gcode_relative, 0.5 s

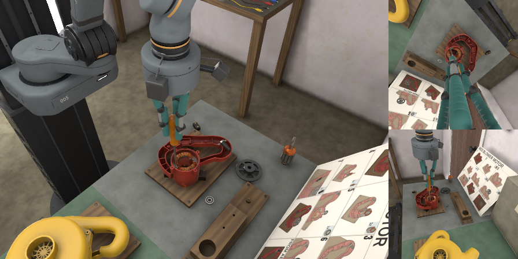R 521 38 208, -2 0 -100, -99 16 2, 18. Camera 825 -267 670, -43 53 -73, 77 64 2

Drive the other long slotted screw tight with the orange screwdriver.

G91 G1 X-0.2 Y0.2 Z0.0 A0.3 B-0.7 C59.2 S9.9
